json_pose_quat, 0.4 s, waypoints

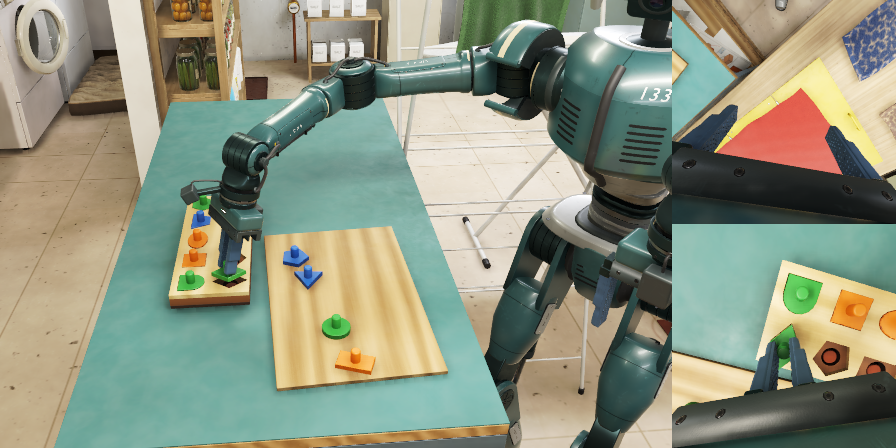R 617 -406 71, 25 -4 -97, -16 -99 0, 15. L 480 254 240, 0 0 -100, 0 100 0, 110. Base. Camera 1133 421 755, -58 -62 -53, -73 69 0
{"right": {"position": [0.617, -0.406, 0.071], "rotation": [0.012, 0.989, -0.080, 0.125], "gripper": 0.015}, "left": {"position": [0.480, 0.254, 0.240], "rotation": [0.000, -0.001, 1.000, 0.000], "gripper": 0.110}, "base": [0.000, 0.000, 0.000]}

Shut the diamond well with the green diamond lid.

{"right": {"position": [0.617, -0.406, 0.058], "gripper": 0.011}}
